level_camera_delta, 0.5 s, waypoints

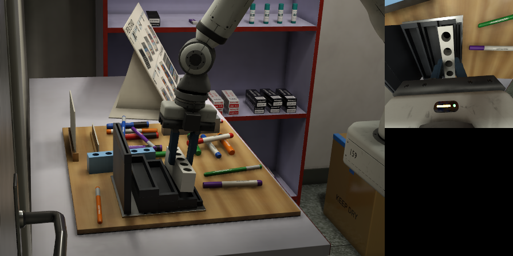R -1 539 1224, -11 99 -7, 96 13 24, 28. Base. Camera 630, 2 36 93, 100 -4 0

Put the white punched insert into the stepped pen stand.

R502510504500500499473 B500500500
